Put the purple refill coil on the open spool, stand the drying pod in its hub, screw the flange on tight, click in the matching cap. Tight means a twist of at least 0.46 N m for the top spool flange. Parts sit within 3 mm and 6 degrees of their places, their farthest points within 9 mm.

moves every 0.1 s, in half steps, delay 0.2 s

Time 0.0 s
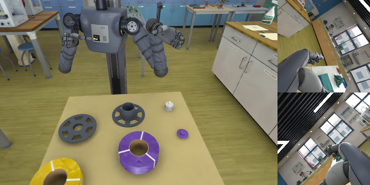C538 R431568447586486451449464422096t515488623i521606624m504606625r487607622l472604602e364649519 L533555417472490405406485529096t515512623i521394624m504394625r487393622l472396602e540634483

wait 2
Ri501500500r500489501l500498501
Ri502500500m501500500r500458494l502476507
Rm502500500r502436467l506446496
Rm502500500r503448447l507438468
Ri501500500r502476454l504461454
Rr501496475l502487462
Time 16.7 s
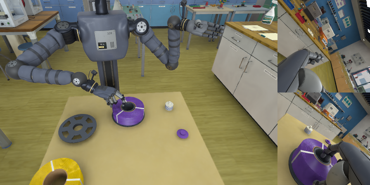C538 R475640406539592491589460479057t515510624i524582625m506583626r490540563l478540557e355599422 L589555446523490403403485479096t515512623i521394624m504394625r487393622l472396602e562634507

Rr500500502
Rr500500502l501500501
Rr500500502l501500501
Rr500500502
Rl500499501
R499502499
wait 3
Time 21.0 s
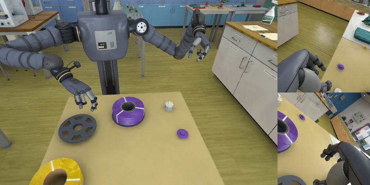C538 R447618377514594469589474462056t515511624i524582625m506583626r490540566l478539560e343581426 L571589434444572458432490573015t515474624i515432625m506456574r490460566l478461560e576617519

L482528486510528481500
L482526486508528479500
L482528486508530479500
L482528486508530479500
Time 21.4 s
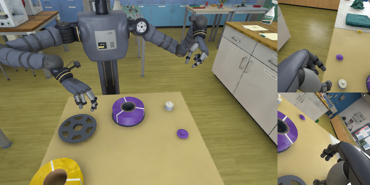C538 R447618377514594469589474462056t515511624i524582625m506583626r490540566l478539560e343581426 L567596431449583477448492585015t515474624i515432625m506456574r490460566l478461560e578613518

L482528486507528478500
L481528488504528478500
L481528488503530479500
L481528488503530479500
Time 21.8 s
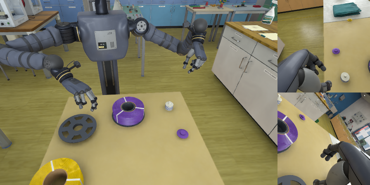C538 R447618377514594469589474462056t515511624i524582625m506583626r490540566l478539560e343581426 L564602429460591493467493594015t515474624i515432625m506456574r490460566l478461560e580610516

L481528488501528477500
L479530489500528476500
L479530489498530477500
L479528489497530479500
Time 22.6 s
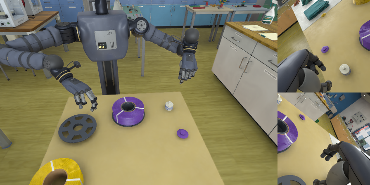C538 R447618377514594469589474462056t515511624i524582625m506583626r490540566l478539560e343581426 L557616424493600502510499599015t515474624i515432625m506456574r490460566l478461560e579611512

L478532490490528480500
L477532489490528480500
L472532487487528479500
L471534486487528482500
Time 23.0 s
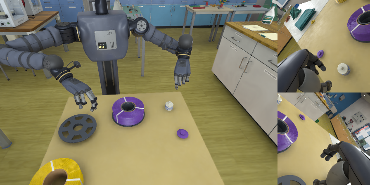C538 R447618377514594469589474462056t515511624i524582625m506583626r490540566l478539560e343581426 L552623422509599495532501595015t515474624i515432625m506456574r490460566l478461560e578614512

L471532486488524484500
L472526487488520487500
L475518487491514490500
L485512492495508494500
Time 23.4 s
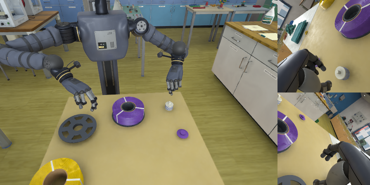C538 R447618377514594469589474462056t515511624i524582625m506583626r490540566l478539560e343581426 L546630418521596483551504586015t515474624i515432625m506456574r490460566l478461560e576618513

hold
hold
L500500500
hold
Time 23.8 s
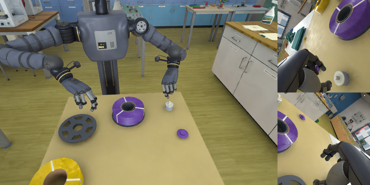C538 R447618377514594469589474462056t515511624i524582625m506583626r490540566l478539560e343581426 L544632417523595479555505583015t515474624i515432625m506456574r490460566l478461560e575619513

L503510497
L506528495
L507540493
L506540495
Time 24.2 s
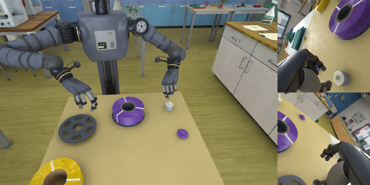C538 R447618377514594469589474462056t515511624i524582625m506583626r490540566l478539560e343581426 L544635416523595479555505583015t515474624i515432625m506456574r490460566l478461560e574620513

L503534497
L500528500
L500518500
L500506500
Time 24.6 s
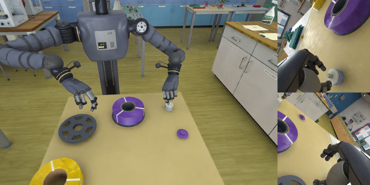C538 R447618377514594469589474462056t515511624i524582625m506583626r490540566l478539560e343581426 L545642415523595479555505583015t515474624i515432625m506456574r490460566l478461560e573622515

hold
Lt500496500i500503500
hold
Lt500496500i500503500
Lt500496500i500504500
hold
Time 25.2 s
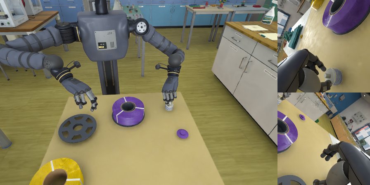C538 R447618377514594469589474462056t515511624i524582625m506583626r490540566l478539560e343581426 L545643415523595479555505583010t515471624i515434625m506456574r490460566l478461560e573622516

Lt500497500i500504500
Lt500497500i500504500
Lt500497500i500504500
Lt500497500i500504500
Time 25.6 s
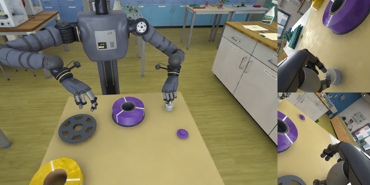C538 R447618377514594469589474462056t515511624i524582625m506583626r490540566l478539560e343581426 L545643415523595479555505583005t515467624i516439625m506456574r490460566l478461560e573622516

Lt500496500i501504500
Lt500501500i500501500
Lt501495498i501505498m500500499r500500499l501500499
Lt501490496i502510496m500500497r500500497l501500497
Lt501486495i502513495
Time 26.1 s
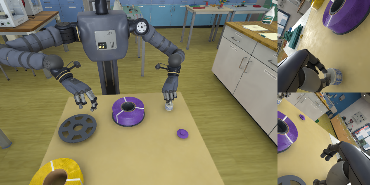C538 R447618377514594469589474462056t515511624i524582625m506583626r490540566l478539560e343581426 L545643415523595479555505583002t515466624i516441626m506456574r490460566l478461560e573622516

Lm500500497r500500497
Lm500500497r500500497l501500497
L500496500m500500497
L500484500m500500497r500500497e497502494
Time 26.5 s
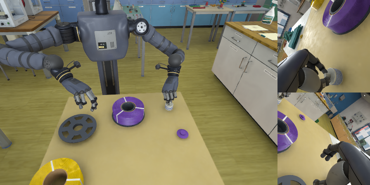C538 R447618377514594469589474462056t515511624i524582625m506583626r490540566l478539560e343581426 L545643415523595479555505583000t515464623i516443625m506456571r490460563l479461557e573622516

L500468500m500500497r500500497l500500498
L500456500
L500452500m500500497r500499497l500499498
L500460500
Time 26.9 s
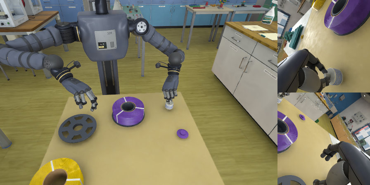C538 R447618377514594469589474462056t515511624i524582625m506583626r490540566l478539560e343581426 L545639415523595479555505583000t515464623i516443625m506456567r490460559l479461554e573621514

L500472500t502488496m500500497l500499498
L500484500
Lm500499498r500499499l500499499
hold
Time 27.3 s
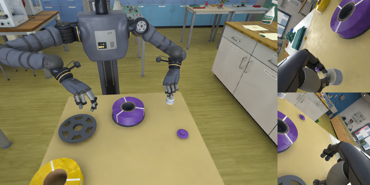C538 R447618377514594469589474462056t515511624i524582625m506583626r490540566l478539560e343581426 L545631415523595479555505583000t515464624i516443625m506456564r490459557l479460552e575619511

hold
L483488496500504500500r499499499l500499500
L465476494500508500500
L444468488500514500500
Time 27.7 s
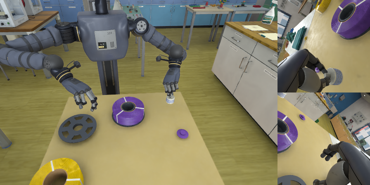C538 R448618377514594469589474462056t515511624i524582625m506583626r490540566l478539560e343581426 L544630415523595479556505583000t516464624i516443625m506455563r490458556l478459551e574619510

L427468485500520500500
L413476481500524500500
L403488479500524500500
L399494477501526501500
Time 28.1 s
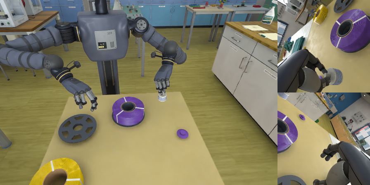C538 R447618377514594469589474462056t515511624i524582625m506583626r490540566l478539560e343581426 L529624412520595476567505574000t516464624i516443625m506455563r490458556l478458551e571620497

L399498477500526503500
L403502479499526501500
L410504481500524500500
L422506484500520500500
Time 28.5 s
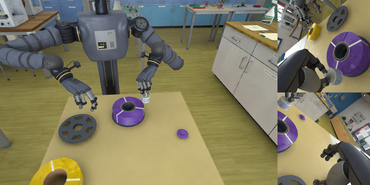C538 R447618377514594469589474462056t515511624i524582625m506583626r490540566l478539560e343581426 L507623407514595472580505559000t516464624i516443625m506455563r490458556l478458551e562622482

L433510485499518501500e460514464
L450512489499514501500
L466512492500510500500
L483506499
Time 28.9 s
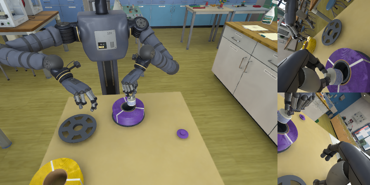C538 R447618377514594469589474462056t515511624i524582625m506583626r490540566l478539560e343581426 L491625403511595471588505548000t516464624i516443625m506455563r490458556l478458551e554624474

hold
hold
hold
L501516499
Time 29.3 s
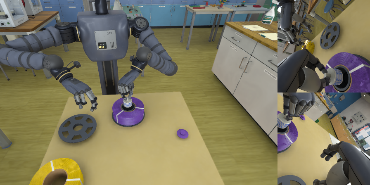C538 R447618377514594469589474462056t515511624i524582625m506583626r490540566l478539560e343581426 L489626403510595470589505546000t516464624i516443625m506455563r490458556l478458551e553625473

L501532499
L501546499
L500550500
L500548500
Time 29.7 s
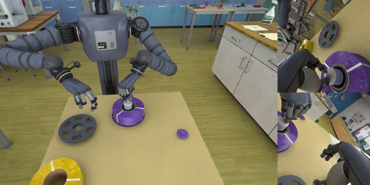C538 R447618377514594469589474462056t515511624i524582625m506583626r490540566l478539560e343581426 L489632403510595471589505546000t516464624i516443625m506455563r490458556l478458551e553627476

L500538500
L500528500
L501518501
L501508501
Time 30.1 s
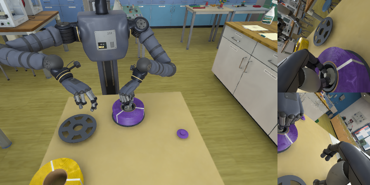C538 R447618377514594469589474462056t515511624i524582625m506583626r490540566l478539560e343581426 L489641403510595470589505546000t516464624i516443625m506455563r490458556l478458551e552631480

L499502501t501491497i502509497
Lt500497499i500503499
Lt500501500i500499500
L500498500
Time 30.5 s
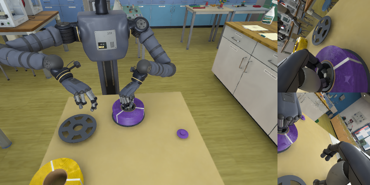C538 R447618377514594469589474462056t515511624i524582625m506583626r490540566l478539560e343581426 L489642403510595470589505546001t515465624i516442625m506455563r490458556l478458551e553631481

L500496500
L500494500
L500492500
L500486500
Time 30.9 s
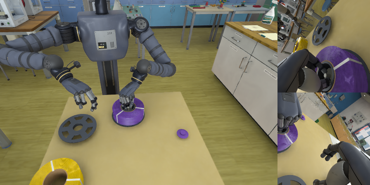C538 R447618377514594469589474462056t515511624i524582625m506583626r490540566l478539560e343581426 L489642403510595470589505546003t515466624i516441625m506455563r490458556l478458551e553631480

L500482500
L500488500t500499500i500501500
hold
Li500502499
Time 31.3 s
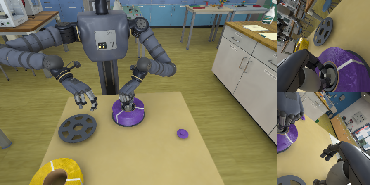C538 R447618377514594469589474462056t515511624i524582625m506583626r490540566l478539560e343581426 L489639403510595470589505546003t515466624i516441625m506455563r490458556l478458551e553630479

Lt500498499
hold
hold
hold
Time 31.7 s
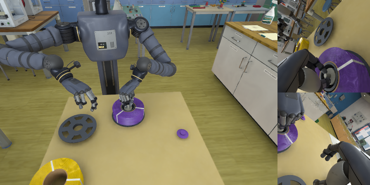C538 R447618377514594469589474462056t515511624i524582625m506583626r490540566l478539560e343581426 L489639403510595470589505546003t515466624i516441625m506455563r490458556l478458551e553630479

L500506500
L500512500
L501516501
L501514501t501498500i500502500
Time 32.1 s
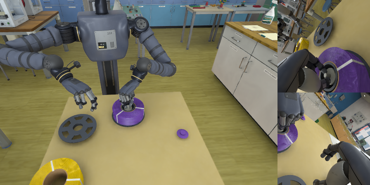C538 R447618377514594469589474462056t515511624i524582625m506583626r490540566l478539560e343581426 L489640403510595470589505546003t515466623i516441625m506455563r490458556l478458551e553630479

L500508500
Lt500499500i499500500
hold
hold
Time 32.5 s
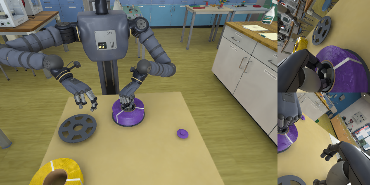C538 R447618377514594469589474462056t515511624i524582625m506583626r490540566l478539560e343581426 L490642403510595470589505546003t516466624i516441625m506455563r490458556l478458551e553631480

L500498500t500500499
Li500500499
hold
L499496501
Lt500501500
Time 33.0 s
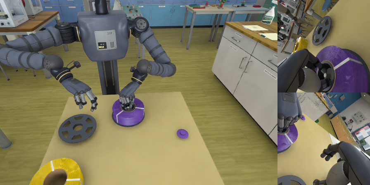C538 R447618377514594469589474462056t515511624i524582625m506583626r490540566l478539560e343581426 L489642403510595471589505546004t516466623i516441624m506455563r490458556l478458551e553631480

L500494500t500500501m500502511r500502510l501503508
L500486500t500495499i501505499m500502509r500502508l501503506
L500480500t501489497i502510497m500500504r500500503l501501503
Lt499503501i499496501m500499503r500500502l500500503
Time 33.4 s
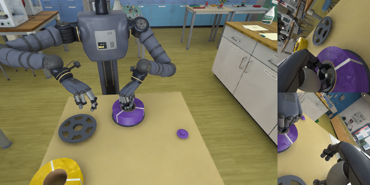C538 R447618377514594469589474462056t515511624i524582625m506583626r490540566l478539560e343581426 L489640403510595470589505546002t516466623i516441624m506457570r490460563l479461557e553630480

L501496501t499507502r500500502l500500502
Li498491503m500501504r500501503
Lm500500502r500500502l500500501
hold
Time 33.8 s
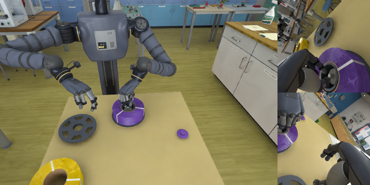C538 R447618377514594469589474462056t515511624i524582625m506583626r490540566l478539560e343581426 L489639403510595470589505546006t515468624i515438625m507456573r490460565l478461559e553630479

Rt500498501i499503501m500495498
Rt500491501i496511501m499481489
Rt500483500i494518500m499467471
Rt500480498i494519497m500467457
Rt500485498i494512497m501482463
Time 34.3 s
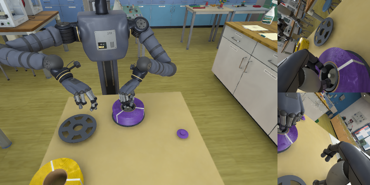C538 R447618377514594469589474462059t515506625i522590627m506570619r490540566l478539560e343581426 L489639403510595470589505546008t515469624i515437626m507456574r490460566l478461559e553630479

Rm501493478
Rm500499492
Rm500499496
R499500501 L500496500
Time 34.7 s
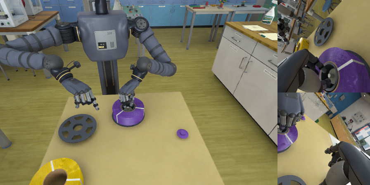C538 R447618377514594469589474462071t515488623i515604624m506544577r490540566l478539560e343581426 L489639403510595470589505546008t515469624i515437626m507456574r490460566l478461559e553630479

R493506501500498506500 L500480500
R484516503499496511500 L501462499
R474528504502494517500 L516448497500494503500
R467538505502492523500 L537442494498488504500
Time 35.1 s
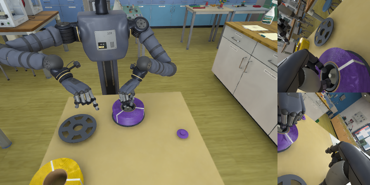C538 R446619377512594469590477462071t515488623i515605624m506543574r490540566l478539560e343581427 L490636403510595470589505546008t515469624i515437626m507456574r490460566l478461559e553628477

R461550505500492524500 L567456491500480506500
R460556506499492523500 L591476488500472508500
R461558508499494517500e488504511 L600486486498470510500e532498541
R466554507501496513500 L600488486497470508500
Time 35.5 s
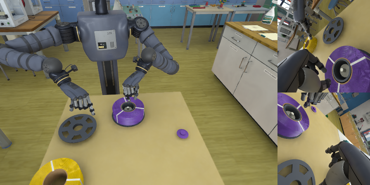C538 R438628378498595470594492468071t515488623i515605624m506543574r490540566l478539560e341581428 L500626401510595471582508556008t515469624i515437626m507456574r490460566l478461559e559624479

R474542504501498507500 L600488486495468507500
R483532502 L603488486495468507500
R493516501499500501500 L603488486495470507500
R499504501 L600488486495470507500
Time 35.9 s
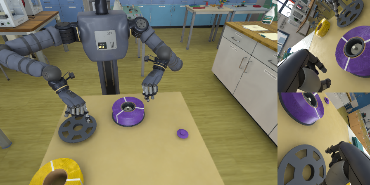C538 R431639379491595470595500470071t515488623i515605624m506543574r490540566l478539560e339583430 L523623398510595471566515574008t515469624i515437626m507456574r490460566l478461559e565623488

L600488486495468507500
L600488486494468505500
L591490488494472505500
R500500500 L580490490496474504500
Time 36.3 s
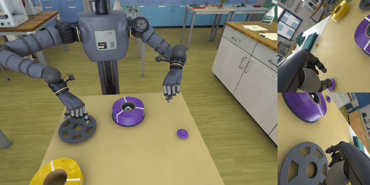C538 R431640379491595469595500470071t515488623i515605624m506543574r490540566l478539560e339583430 L545620394512595470546521586008t515469624i515437626m507456574r490460566l478461559e570620494

L560492492496480501500
L540494494496488501500
L520498495499494501500
hold
